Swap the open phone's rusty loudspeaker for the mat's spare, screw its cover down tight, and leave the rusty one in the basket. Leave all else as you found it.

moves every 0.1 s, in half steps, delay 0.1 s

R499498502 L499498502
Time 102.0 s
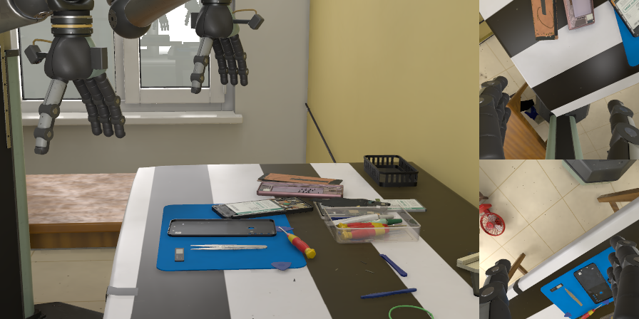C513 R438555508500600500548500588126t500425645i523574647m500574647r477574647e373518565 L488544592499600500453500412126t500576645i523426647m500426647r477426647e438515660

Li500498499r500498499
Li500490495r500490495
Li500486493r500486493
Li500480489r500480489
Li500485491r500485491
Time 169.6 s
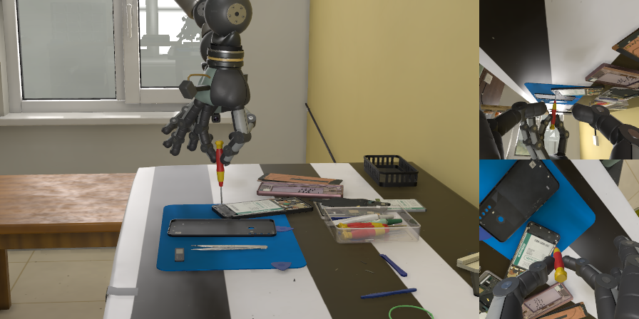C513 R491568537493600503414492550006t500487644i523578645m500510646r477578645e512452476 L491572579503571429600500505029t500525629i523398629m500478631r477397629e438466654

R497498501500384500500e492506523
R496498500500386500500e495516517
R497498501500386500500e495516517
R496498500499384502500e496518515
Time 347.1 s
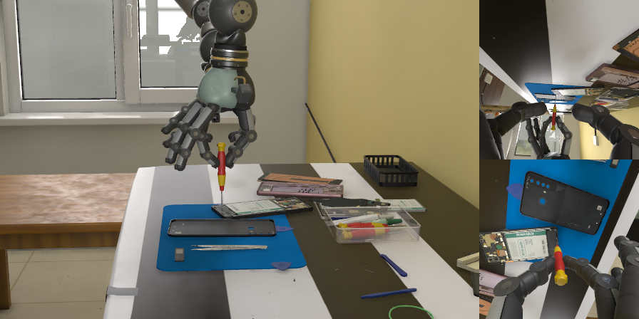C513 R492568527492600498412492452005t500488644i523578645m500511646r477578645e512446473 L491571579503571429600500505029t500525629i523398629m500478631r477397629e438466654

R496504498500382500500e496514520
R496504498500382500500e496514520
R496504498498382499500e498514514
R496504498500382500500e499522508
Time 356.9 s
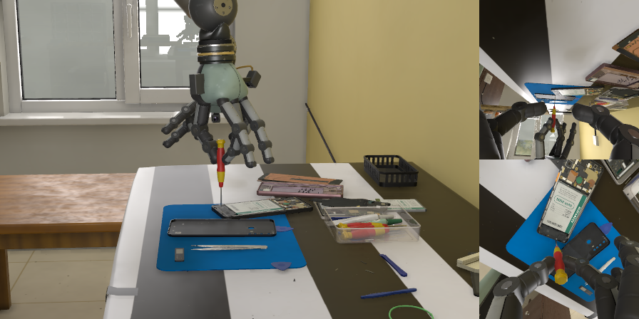C513 R492566527504600493570492429005t500487644i523578645m500511646r477578645e513455474 L491571579504571429600500505029t500525629i523398629m500478631r477397629e438466654

R499498497501616498500e504526480
R501498498501616498500e503502488
R499498497501614498500
R499498497501616498500
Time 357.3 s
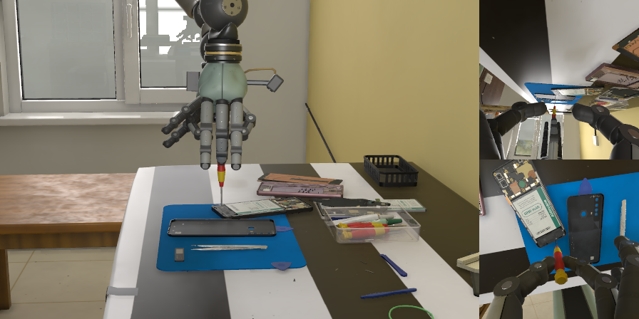C513 R492566526497600492489492401005t500487644i523578645m500511646r477578645e514459471 L491572578503571429600500505029t500525629i523398629m500478631r477397629e438466654

R499498497502616501500e505508472
R499500497502618501500
R499498497501616498500e503520467
R497498497501616498500
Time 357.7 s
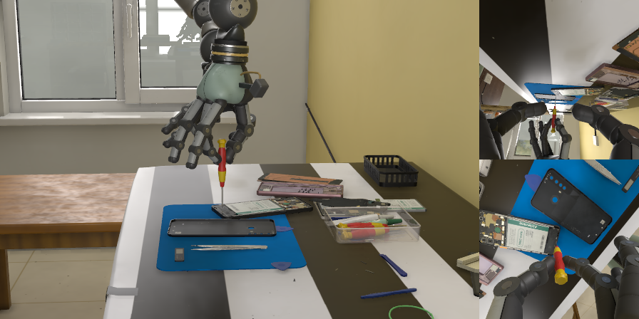C513 R493566526492600497417492445005t500487644i523578645m500511646r477578645e515463464 L491572578504571429600500505029t500525629i523398629m500478631r477397629e438466654

R499498497500618500500
R497500497500618500500e501510477
R497500497501616498500e502502481
R497498497501618498500
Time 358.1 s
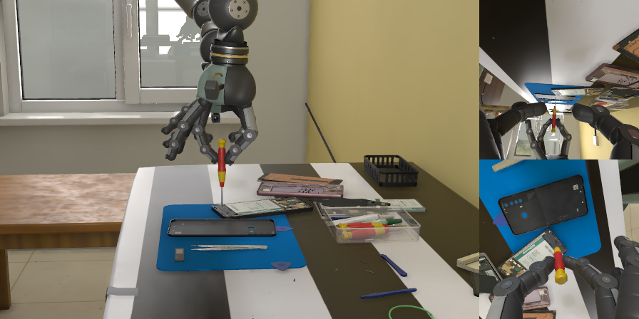C513 R493566526492600504405492528005t500487644i523578645m500511646r477578645e515468457 L491572578503571429600500505029t500525629i523398629m500478631r477397629e438466654

R494500498502618501500e496530483
R499498497503618499500
R496498498501616498500e498516499
R496498498500614500500e500496515
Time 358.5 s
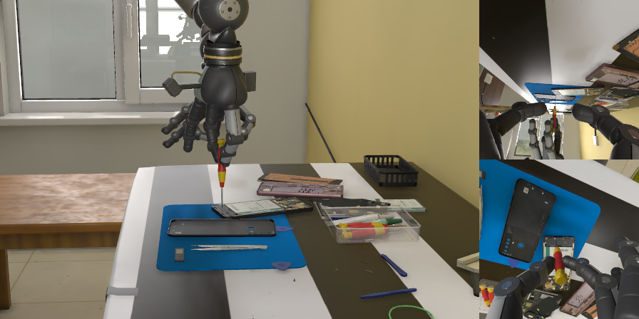C513 R492566526499600509462491592005t500487644i523578645m500511646r477578645e515472454 L491571578504571429600500505029t500525629i523398629m500478631r477397629e438466654

R496498498500612500500e501488524
R498498499501612498500e502482527
R498498499501608498500e501484529
R498498499502574501500e499486523
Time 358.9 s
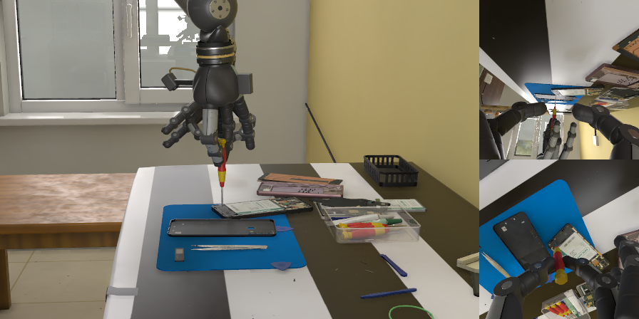C513 R492566526506600507544492589005t500487644i523578645m500511646r477578645e515471458 L491572579503571429600500505029t500525629i523398629m500478631r477397629e438466654

R496500498500530500500
hold
R499498497
hold
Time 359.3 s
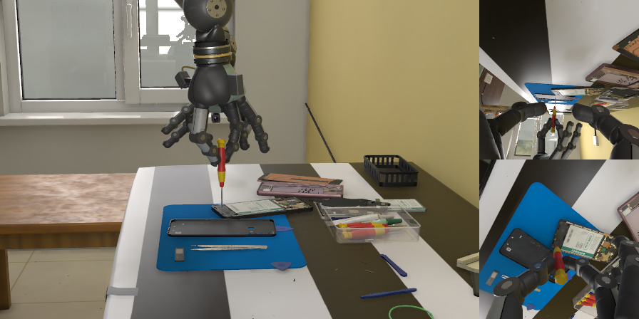C513 R492566526507600504571492570005t500487644i523578645m500511646r477578645e515469461 L491572578504571429600500505029t500525629i523398629m500478631r477397629e438466654

hold
R499504497
R499508497e501494503
R497510497e502486505
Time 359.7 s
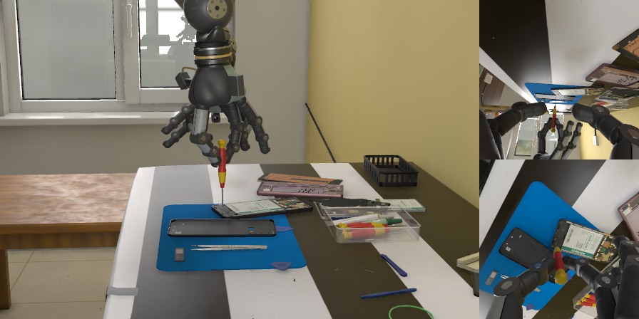C513 R492567526507600504570492570005t500487644i523578645m500511646r477578645e515469461 L491572578504571429600500505029t500525629i523398629m500478631r477397629e438466654

R498506499e501486507
R498504499e501494503
hold
hold
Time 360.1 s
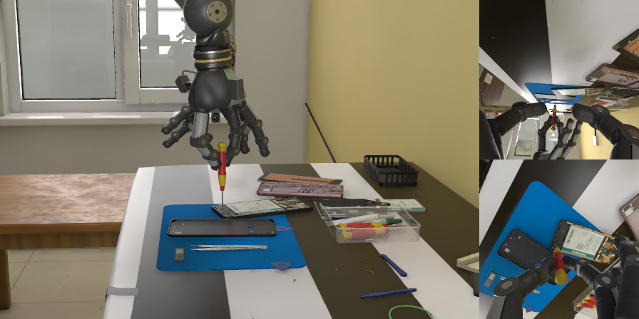C513 R492567526508600504570492570005t500487644i523578645m500511646r477578645e515466462 L491571578504571429600500505029t500525629i523398629m500478631r477397629e438466654

hold
R499496497
R497492497
R499492497
hold
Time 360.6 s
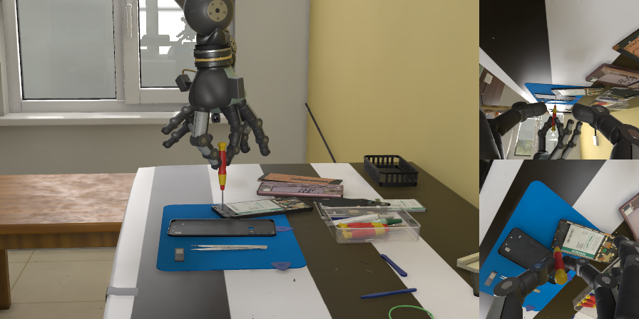C513 R492567526507600504570492570005t500487644i523578645m500511646r477578645e515466462 L491572578503571429600500505029t500525629i523398629m500478631r477397629e438466654

hold
hold
R496502498
R496504500
R496506500
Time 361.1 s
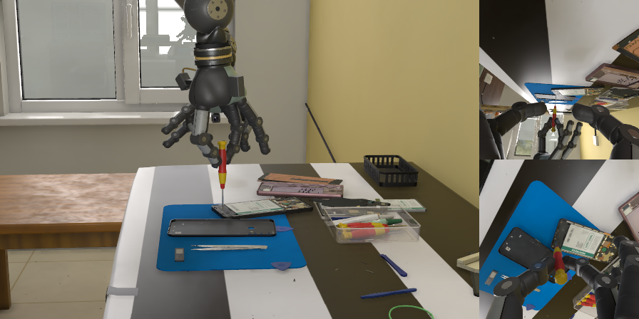C513 R492567526507600504570492571005t500487644i523578645m500511646r477578645e515466462 L491571578504571429600500505029t500525629i523398629m500478631r477397629e438466654

R498506499
R499504497
hold
hold
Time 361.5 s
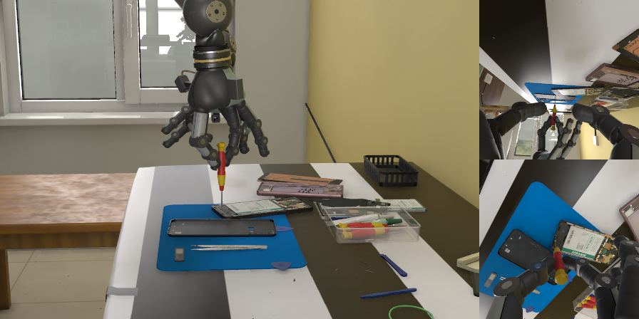C513 R492568526507600504570492571005t500487644i523578645m500511646r477578645e515467463 L491571578504571429600500505029t500525629i523398629m500478631r477397629e438466654

R500504496500452500500
R500504496500404500500e504480486
R500504496499386502500
R501504498499384502500e502472496
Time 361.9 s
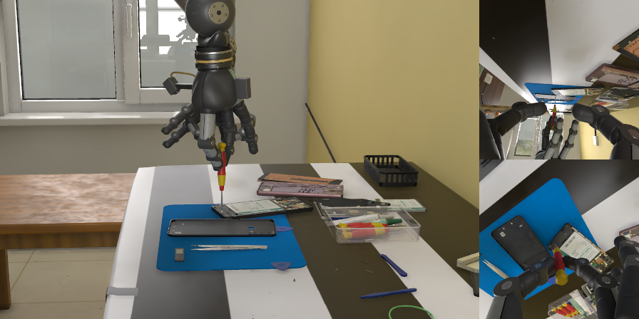C513 R492568526505600507533491594005t500487644i523578645m500511646r477578645e515464461 L491572578503571429600500505029t500525629i523398629m500478631r477397629e438466654

R502504496500382500500
R501504498500382500500e501466509
R501504498499380502500
R501504498499380502500
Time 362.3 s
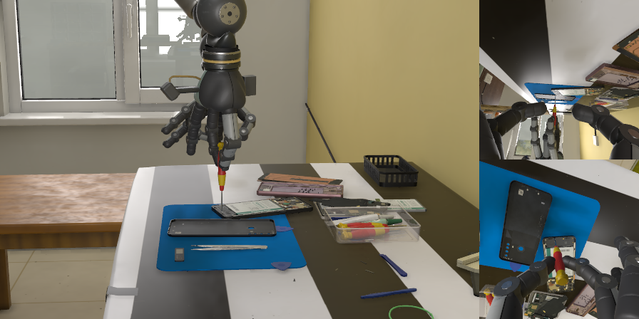C513 R492568526498600508449492585005t500488644i523578645m500511646r477578645e515457461 L491571578504571429600500505029t500525629i523398629m500478631r477397629e438466654

R499504497500384500500e494470530
R498504499500382500500
R498504499498382499500
R501504498497382501500e485468550
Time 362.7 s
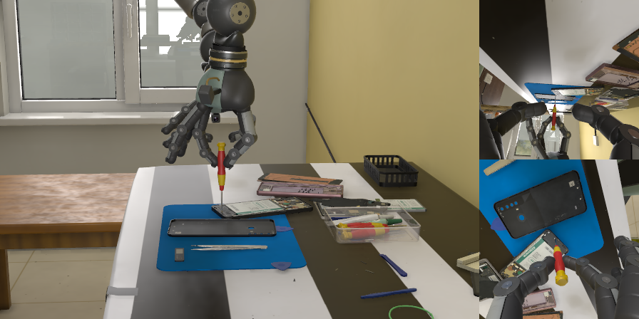C513 R492568527492600504402492515005t500488644i523578645m500511646r477578645e514450467 L491572578504571429600500505029t500525629i523398629m500478631r477397629e438466654

R501502498499382502500e488484538
R498502499500382500500e493508525
R496504498500384500500e496520520
R496504498500382500500e495514522
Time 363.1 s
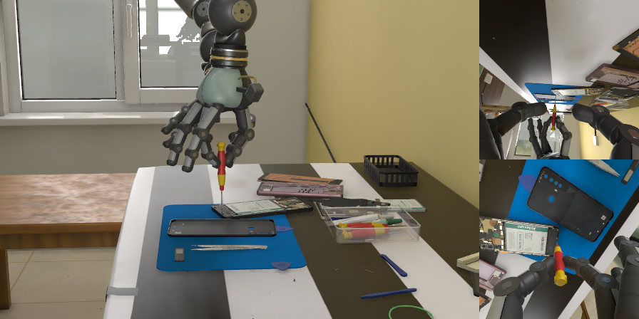C513 R492568527493600496425492435005t500487644i523578645m500511646r477578645e512446474 L491571578504571429600500505029t500525629i523398629m500478631r477397629e438466654

R496502498498380499500e495512522
R496504498498382499500e497516516
R496504498499384502500e499524508
R497504497499384502500e503526497
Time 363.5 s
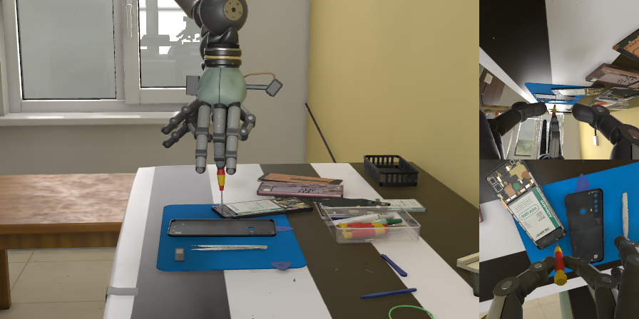C513 R492568527498600492503492400005t500487644i523578645m500511646r477578645e511448478 L491571579504571429600500505029t500525629i523398629m500478631r477397629e438466654

R497504497500384500500e506524492
R497504497500382500500e500514500
R497504497498382499500e502512496
R497502497500382500500
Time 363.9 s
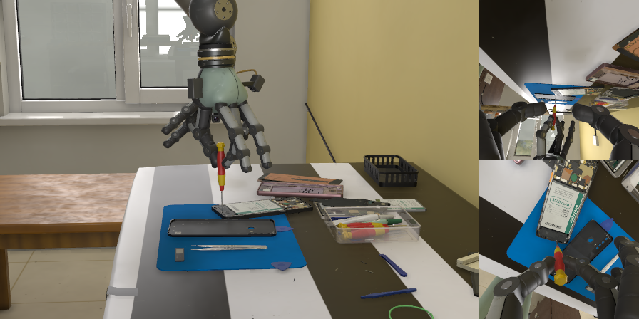C513 R492568527506600493578492438005t500487644i523578645m500511646r477578645e512452477 L491572578503571429600500505029t500525629i523398629m500478631r477397629e438466654

R498504495499384502500
R499502493497390501500
R498498495500432500500
R499494497500482500500
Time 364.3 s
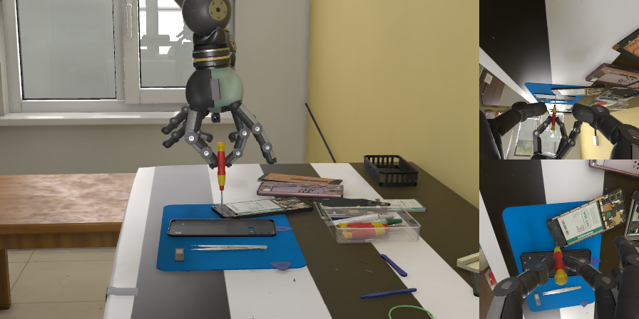C513 R492567526509600499599491513005t500487644i523578645m500511646r477578645e511448477 L491571578504571429600500505029t500525629i523398629m500478631r477397629e438466654

R499490497500542500500
R498490499502592501500
R497494501503612499500
R497498501501616498500
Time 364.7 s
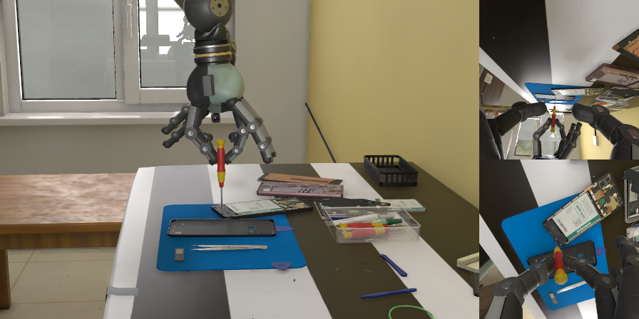C513 R492566526507600496596492472005t500487644i523578645m500510646r477578645e512449476 L491571579504571429600500505029t500525629i523398629m500478631r477397629e438466654

R498500499500616500500
R500500500500616500500e504524491 Le501500498
R501498498501616498500
R498498499501614498500
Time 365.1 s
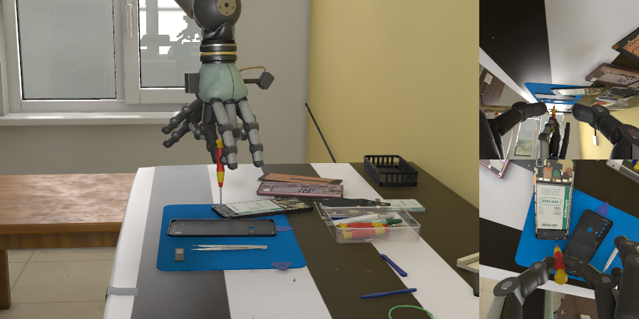C513 R492566527501600492531492405005t500487644i523578645m500510646r477578645e513457473 L491571578503571429600500505029t500525629i523398629m500478631r477397629e438466654

R499500497501616498500e505524478
R501498498501616498500e504506480 Le504498500
R501498498501616498500
R499498497503618499500
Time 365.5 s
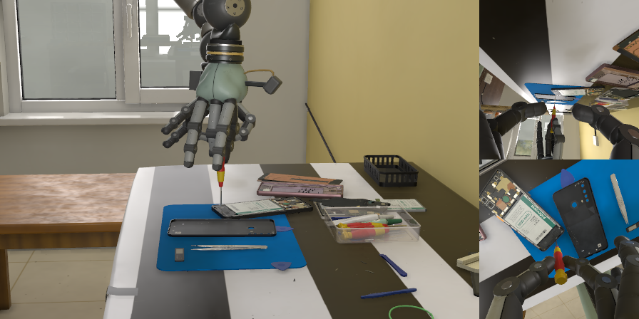C513 R492566527495600493457492410005t500487644i523578645m500510646r477578645e514460470 L491571578504571429600500505029t500525629i523398629m500478631r477397629e438467654

R497500497502616501500e504516469
R499498497500614500500e503502477
R499498497501616498500
R497500497501618498500
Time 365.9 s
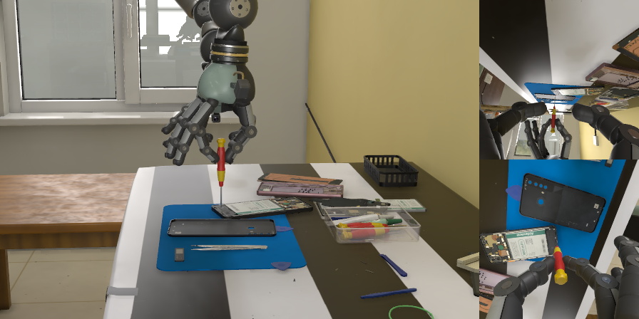C513 R492566526492600500403492476005t500487644i523578645m500510646r477578645e515463463 L491572578503571429600500505029t500525629i523398629m500478631r477397629e438466654

R498500495500616500500e500528470
R499498497502616501500
R498498499503614499500e499510487
R497498497501612498500e500500496
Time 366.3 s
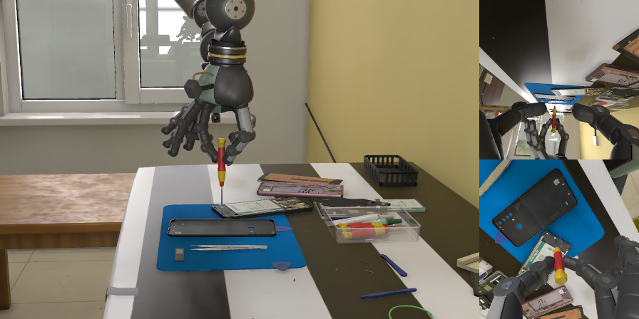C513 R492566526495600508426491566005t500487644i523578645m500510646r477578645e515470455 L491572578504571429600500505029t500525629i523398629m500478631r477397629e438466654

R496498498500614500500
R496498498500616500500
R497500497501612498500e501496513
R496498498501612498500e502486520
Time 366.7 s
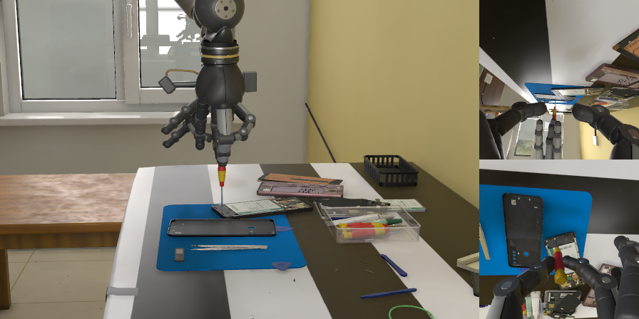C513 R492566526501600508491492599005t500487644i523578645m500510646r477578645e514473454 L491572578503571429600500505029t500525629i523398629m500478631r477397629e438466654

R496498498501610498500e501486524
R496498498503610499500e498492525
R498498499502580501500
R498498499500534500500
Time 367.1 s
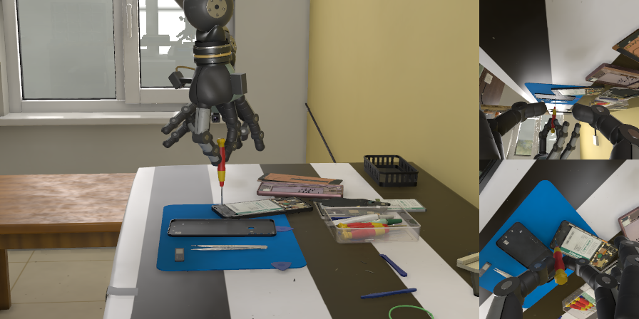C513 R492566526507600505565491576005t500487644i523578645m500510646r477578645e515470460 L491572579503571429600500505029t500525629i523398629m500478631r477397629e438466654

hold
hold
R499504497e501494503
R500510496e501486507
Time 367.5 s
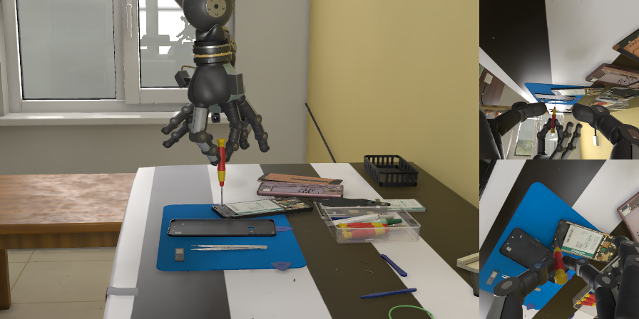C513 R492566526508600504570492570005t500487644i523578645m500510646r477578645e514470461 L491572578503571429600500505029t500525629i523398629m500478631r477397629e438466654

R497512497e501488507
R499508497e500492504
R499504497e501492503
hold
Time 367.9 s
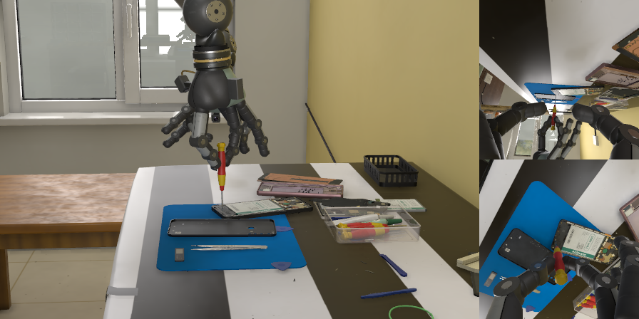C513 R492567526508600504570491571005t500487644i523578645m500511646r477578645e515467462 L491571578504571429600500505029t500525629i523398629m500478631r477397629e438466654

hold
hold
R500504496500452500500
R500504496499404502500
R501504494499386502500e504474486
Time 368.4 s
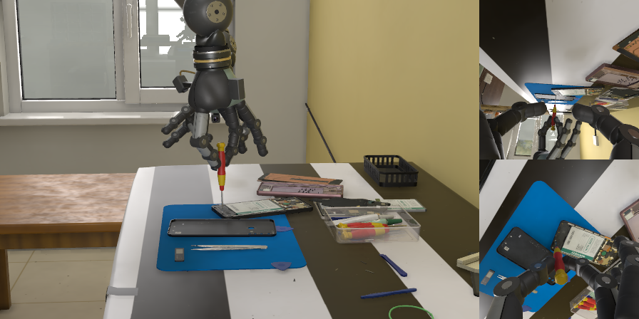C513 R492567526507600506560491580005t500487644i523578645m500511646r477578645e515466461 L491572578504571429600500505029t500525629i523398629m500478631r477397629e438466654

R502504496500382500500
R501504498500380500500
R501504498499382502500e501470509
R502504496499382502500
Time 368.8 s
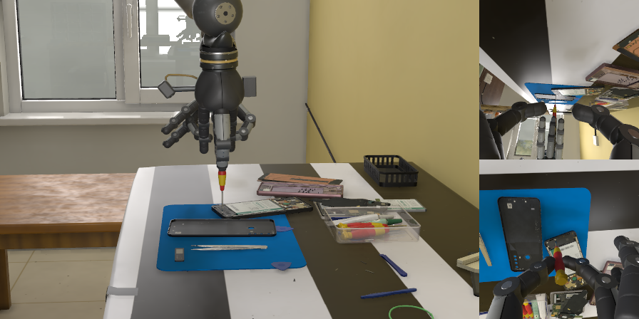C513 R492567526499600509468492594005t500487644i523578645m500511646r477578645e516458460 L491572578504571429600500505029t500525629i523398629m500478631r477397629e438466654

R501504498500380500500
R500504500500382500500e494466534
R501504498498384499500
R501504498498384499500
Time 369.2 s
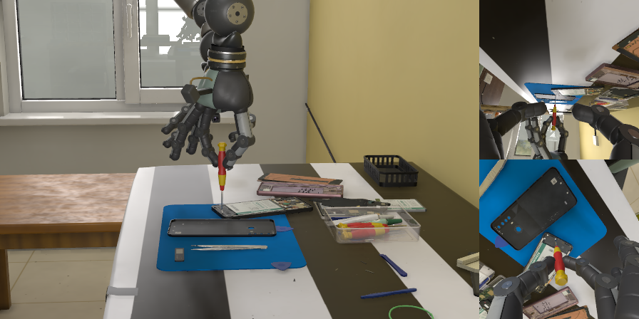C513 R493567526494600506411492545005t500487644i523578645m500511646r477578645e515452464 L491571578504571429600500505029t500525629i523398629m500478631r477397629e438466654

R500504500499380502500
R497504501499382502500e490484539
R498504499500382500500e490494535
R498504499500382500500e493508525
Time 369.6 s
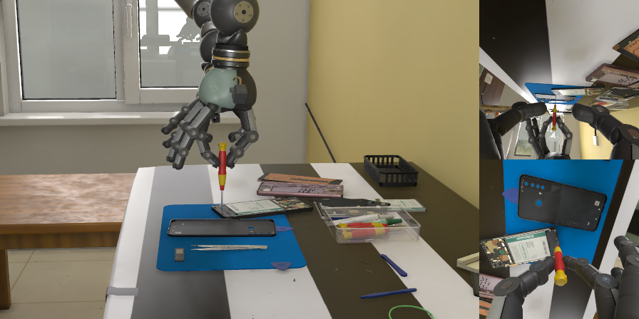C513 R493567527492600498413492451005t500487644i523578645m500511646r477578645e512446474 L491571578503571429600500505029t500525629i523398629m500478631r477397629e438466654

R499502497498382499500e496514520
R496504498500382500500e497516516
R496504500500380500500e500520511
R494504498500382500500e498520510
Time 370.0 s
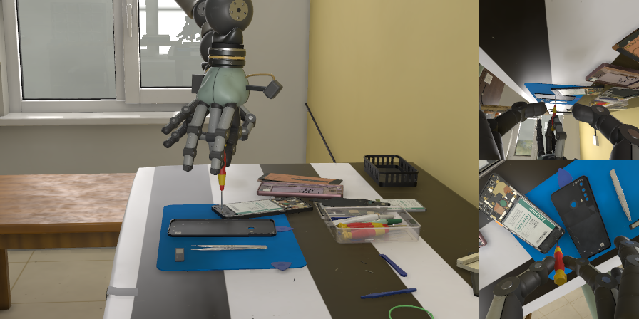C513 R493568527497600493482492402005t500487644i523578645m500511646r477578645e512448477 L491571578504571429600500505029t500525629i523398629m500478631r477397629e438466654

R494504498498380499500e502530501
R494504498498382499500e505528493
R495504496499382502500e501520498
R498504495499382502500
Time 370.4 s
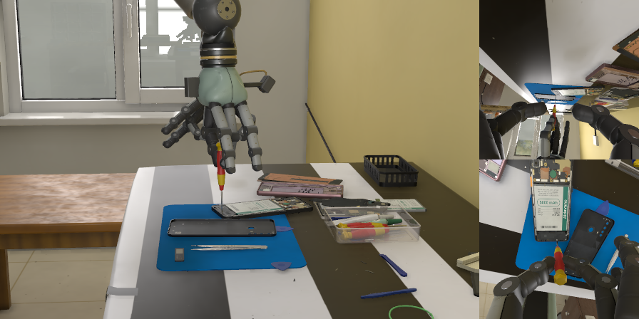C513 R492567527504600493564492424005t500487644i523578645m500511646r477578645e512452477 L491571578504571429600500505029t500525629i523398629m500478631r477397629e438466654

R497504497500382500500e503502493
R497504497500380500500 Le500500500
R498504495500390500500
R498504495498432499500
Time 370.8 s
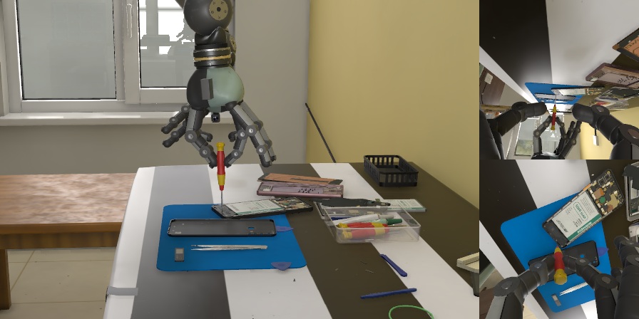C513 R492568527508600498599492490005t500487644i523578645m500511646r477578645e512451476 L491571578504571429600500505029t500525629i523398629m500478631r477397629e439465654

R499502497
R498494499500496500500
R499486497
R499480497t500519490
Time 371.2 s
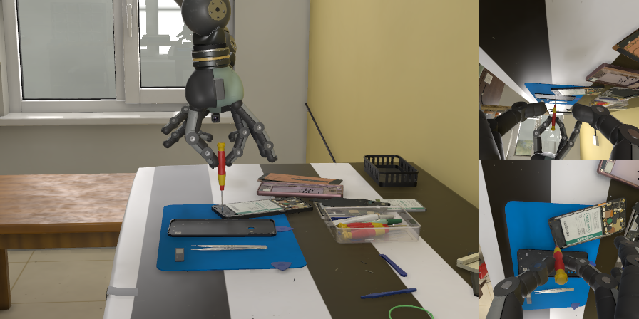C513 R492567526509600499598491519005t500487644i523578645m500510646r477578645e512448476 L491572579504571429600500505029t500525629i523398629m500478631r477397629e438466654

R496482498
R496488498
hold
hold
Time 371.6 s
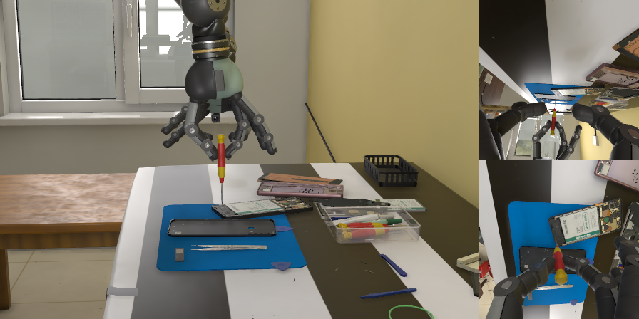C513 R492564526509600500598491520005t500487644i523578645m500511646r477578645e512446475 L491571578504571429600500505029t500525629i523398629m500478631r477397629e438466654

hold
R506498502500546500500
R514498508502594501500
R522498516502610501500
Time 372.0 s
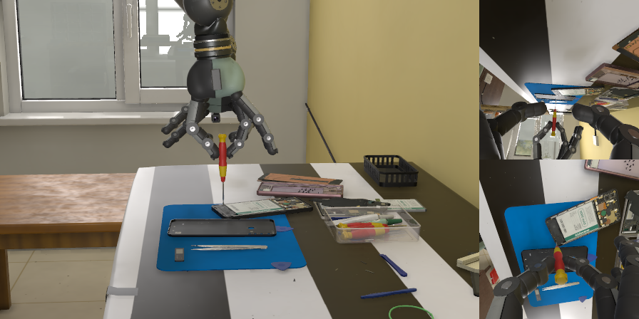C513 R493564527508600498600492496005t500487644i523578645m500511646r477578645e512447475 L491571578504571429600500505029t500525629i523398629m500478631r477397629e438466654

R525498517500612500500
R530500517501612498500
R532502518501610498500
R533502519501612498500
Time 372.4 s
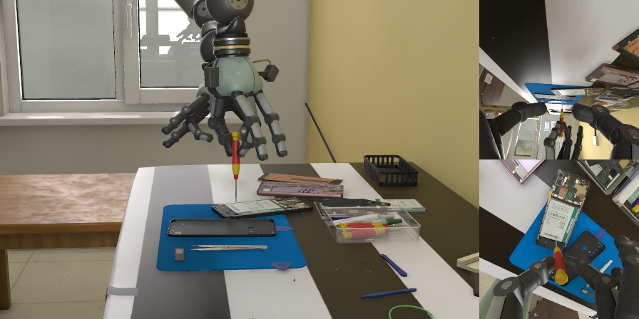C513 R499564531503600493563492423005t500487644i523578645m500511646r477578645e513454475 L491572579504571429600500505029t500525629i523398629m500478631r477397629e438466654

R535502519501612498500e499512508 Le503498499
R533502519503612499500e498510504
R534502517503612499500e500510500
R530506515501612498500e499518502
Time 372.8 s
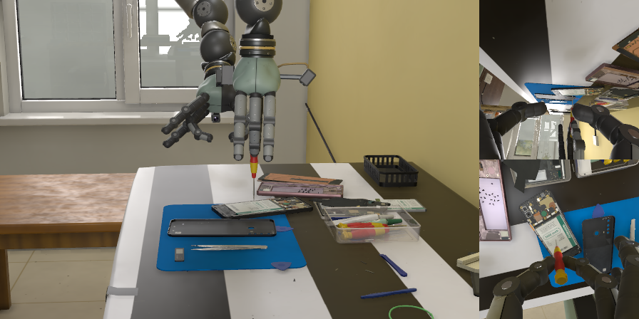C513 R507565535496600493485493401005t500487644i523578645m500511646r477578645e512458475 L491571579504571429600500505029t500525629i523398629m500478631r477397629e438466654

R529506514501612498500e500528496
R521504511503612499500e503520493
R517504505503606499500e504514486
R507502503501564498500e501510494
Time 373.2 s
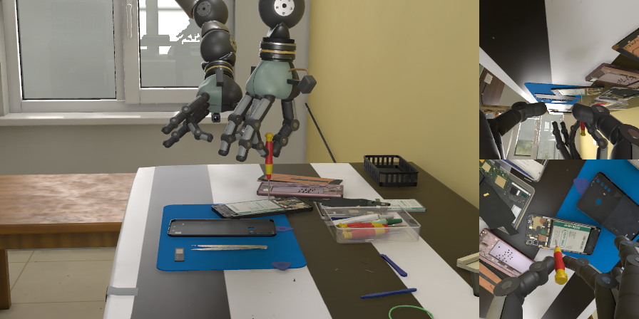C513 R513566538492600498416493446005t500487644i523578645m500511646r477578645e513462474 L491571579503571429600500505029t500525629i523398629m500478631r477397629e438466654

R502498501500522500500
hold
hold
hold
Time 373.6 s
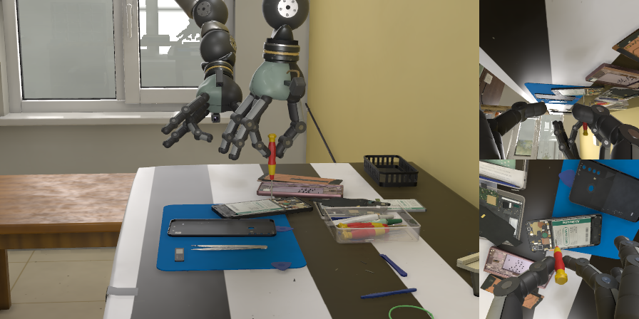C513 R514566539492600500407492463005t500487644i523578645m500511646r477578645e513464473 L491572579504571429600500505029t500525629i523398629m500478631r477397629e438466654

R500502496
R501504492
R502502494
R503500499
R502500501
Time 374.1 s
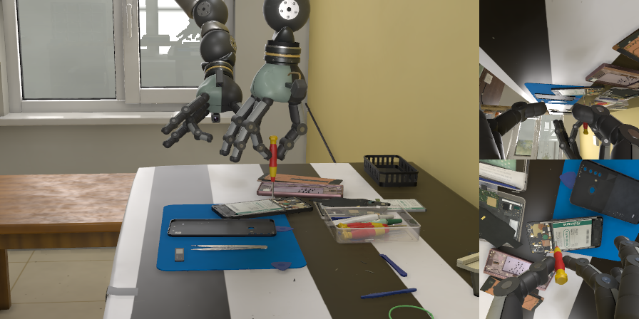C513 R514567538492600500407492463005t500487644i523578645m500511646r477578645e513464472 L491572578503571429600500505029t500525629i523398629m500478631r477397629e438466654

R503500499
R503500499
R503500499
hold
